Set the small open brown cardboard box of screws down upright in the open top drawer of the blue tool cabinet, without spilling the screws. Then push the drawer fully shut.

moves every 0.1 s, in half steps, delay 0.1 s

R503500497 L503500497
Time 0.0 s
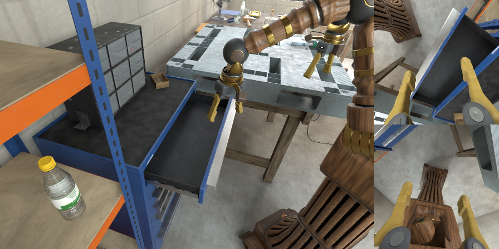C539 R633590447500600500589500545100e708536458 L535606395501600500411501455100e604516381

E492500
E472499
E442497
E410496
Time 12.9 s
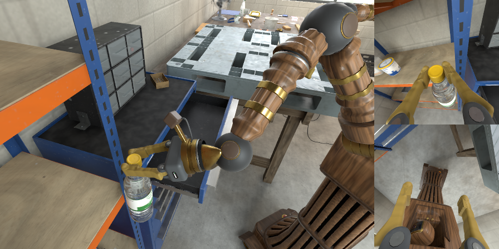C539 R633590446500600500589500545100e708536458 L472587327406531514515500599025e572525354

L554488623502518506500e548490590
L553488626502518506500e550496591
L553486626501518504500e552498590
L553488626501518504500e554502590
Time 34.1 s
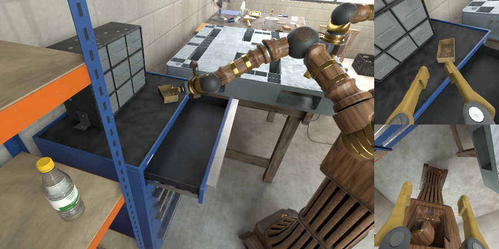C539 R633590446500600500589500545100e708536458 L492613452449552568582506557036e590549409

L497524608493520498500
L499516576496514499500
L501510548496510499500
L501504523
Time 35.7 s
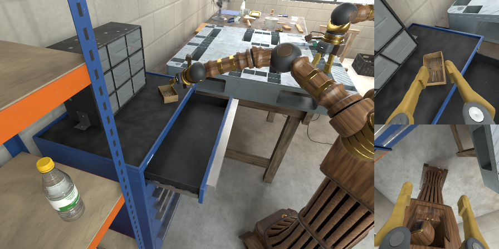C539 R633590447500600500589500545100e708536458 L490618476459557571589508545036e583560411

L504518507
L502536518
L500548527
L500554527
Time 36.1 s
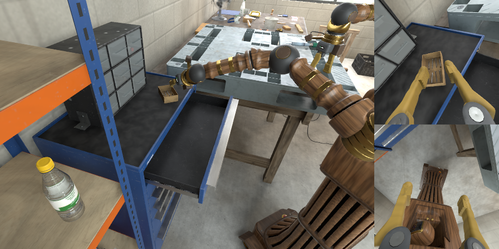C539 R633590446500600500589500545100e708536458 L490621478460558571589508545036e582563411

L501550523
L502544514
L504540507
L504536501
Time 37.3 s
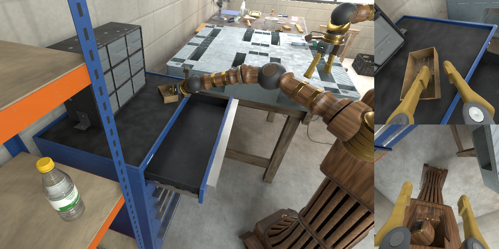C539 R633590447500600500589500545100e708536458 L488636485459557571589507545023e577577411

hold
hold
L509496489
L510488486
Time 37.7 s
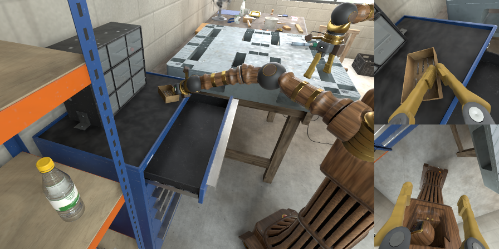C539 R633590447500600500589500545100e708536458 L488636486459557571589507545000e577577411

L510476486
L510456484
L512442484
L509442482
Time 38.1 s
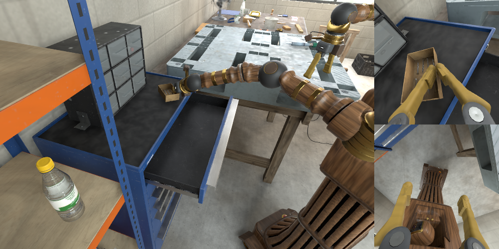C539 R633590447500600500589500545100e708536458 L488633485459557571589507545000e577575411

L510452484
L508472487
hold
hold
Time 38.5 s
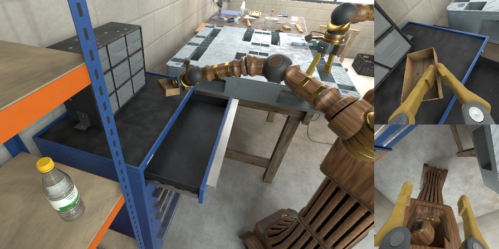C539 R633590447500600500589500545100e708536458 L489625484459558571589507545000e579569411

hold
L511496482500504500500
L516496472500510500500
L527496454502518499500
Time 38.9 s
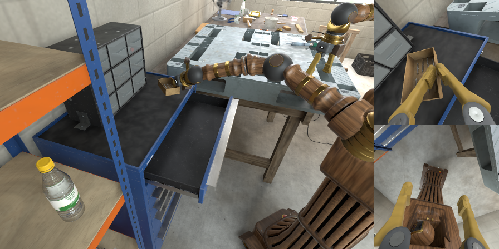C539 R633590447500600500589500545100e708536458 L489625484460558571589508545000e579569411

L538498435501528497500
L549496417503536495500
L556496405501542496500
L560496397501548496500
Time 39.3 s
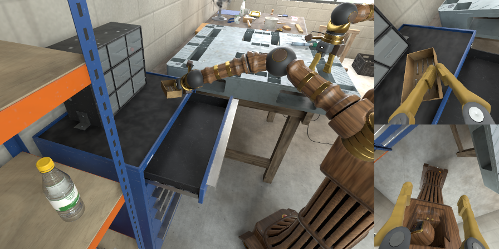C539 R633590447500600500589500545100e708536458 L494624475470557576594507533000e580563410

L561496395501550496500
L562496392500550494500
L562498392500550494500e454502462
L562504390500550494500
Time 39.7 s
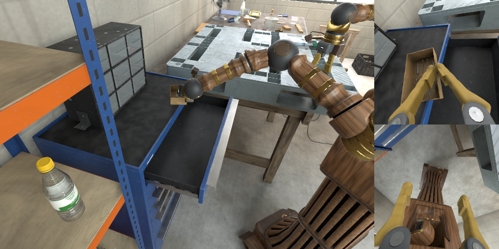C539 R633590447500600500589500545100e708536458 L503624459492557582600505507000e576556404

L560512393498548494500
L554536401498544494500
L547560416498538494500
L535586438499528496500
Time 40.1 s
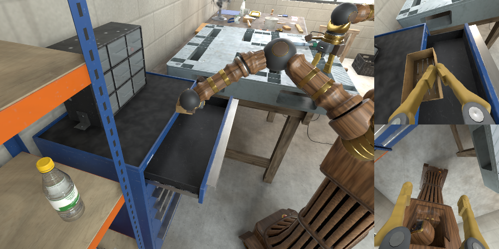C539 R633590446500600500589500545100e708536458 L513626442515557581598502481000e571554398

L523602459499518496500
L512610479
L507610489
L504600492
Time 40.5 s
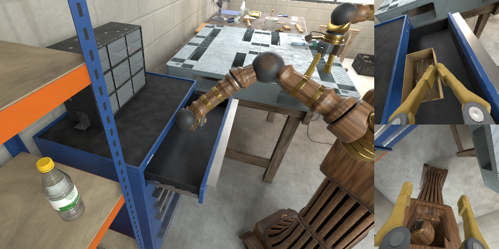C539 R633590447500600500589500545100e708536458 L517642434527557578595499468000e564565397

L505588494
L503568495
L503550497
L503536497
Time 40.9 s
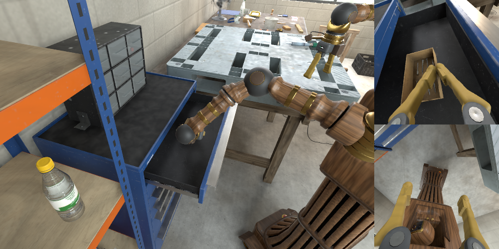C539 R633590446500600500589500545100e708536458 L517657434527557578595499468000e561576396

L503526495
L503516495
L503506495501500502530
hold
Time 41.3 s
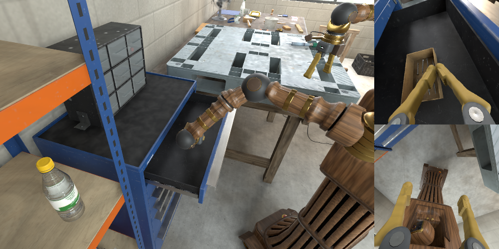C539 R633590447500600500589500545100e708536458 L517663434527557578595499468000e560580396

L503500497
hold
hold
hold
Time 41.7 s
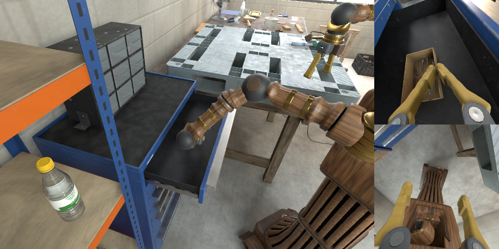C539 R633590446500600500589500545100e708536458 L517663434526557578595500468000e560580396

hold
hold
hold
hold
hold
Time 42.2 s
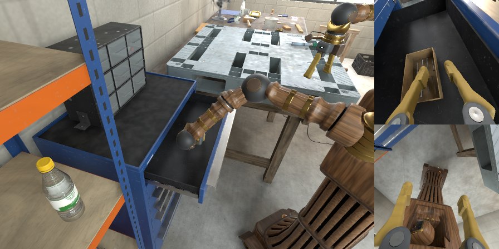C539 R633590447500600500589500545100e708536458 L517663434526557578595500468036e560581396

hold
L505498496
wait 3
L503486495
L501472491
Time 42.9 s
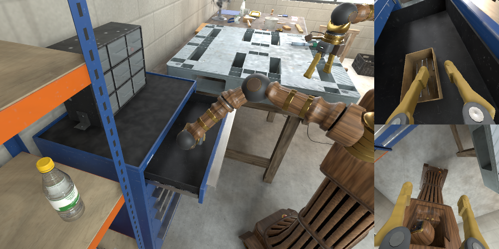C539 R633590447500600500589500545100e708536458 L517663434526557578595500468036e560580396

L502448487498498501500
L505428484496492501500
L520418483490476501500
L537416484482460504500
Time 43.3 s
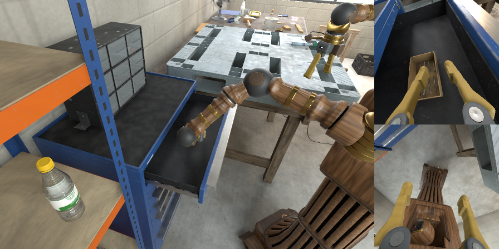C539 R633590447500600500589500545100e708536458 L517656433525558578595500470036e561574397

L556422484475442502500
L567430481469430501500
L574446474466422498500
L576464469467420494500
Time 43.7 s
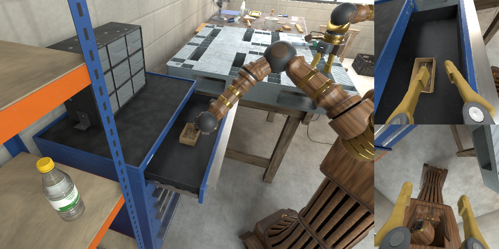C539 R633590447501600500589500545100e708536458 L525644431502567574600499498036e578554404

L577480465467418489500e654446537
L576492461469418487500e630438507
L577498459468416485500e599426475
L579504458471418480500e554416445
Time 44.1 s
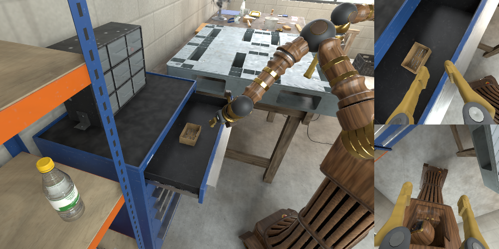C539 R633590447501600500589500545100e708536458 L537639426475580555590499544036e604541410

L578506461474424477500e507418424
L576508461476432476500e450422403
L567512468481438479500e399438394
L562522476486442481500e378468413
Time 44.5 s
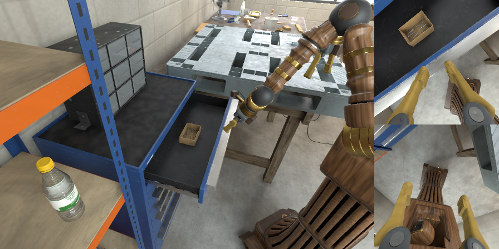C539 R633590447500600500589500545100e708536458 L549640420467590527561499579036e612527399

L551542482491452484500e391506461
L537568484494468487500e428544525
L521576487497482490500e467566567
L512568490e484570574
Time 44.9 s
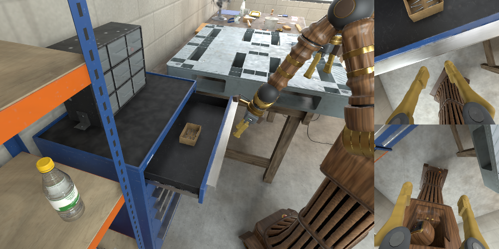C539 R633590446500600500589500545100e708536458 L557645417470595511536500593036e603523392

L508550491e481556552
Le471534526
L504514494500500500500
hold
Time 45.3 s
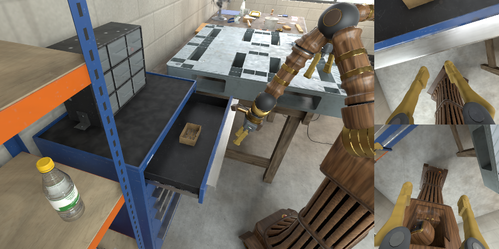C539 R633590447500600500589500545100e708536458 L558654417471595510532500595036e607532403

hold
hold
hold
hold
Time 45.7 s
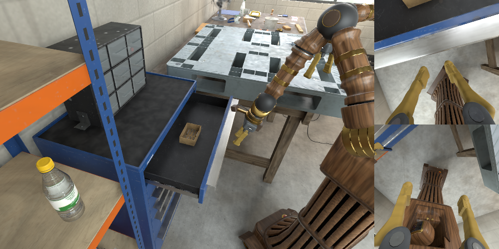C539 R633590447500600500589500545100e708536458 L558654417471595510532500595036e607532403

L503502495
hold
hold
hold
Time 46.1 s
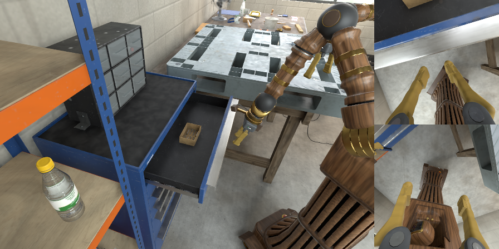C539 R633590447500600500589500545100e708536458 L558654417471595510532500595036e607532403

L497504497
L487504500
L472504505
L459502511
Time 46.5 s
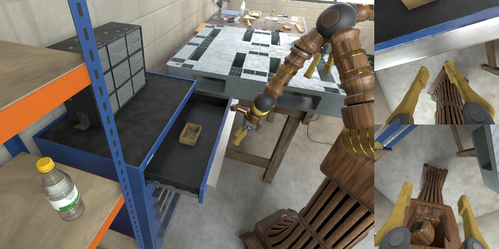C539 R633590447500600500589500545100e708536458 L557654417471595510532500595036e605532402

L443502518e357512432
L428500523e339524417
L407498530e332540409
L398498535503502501500e344556413
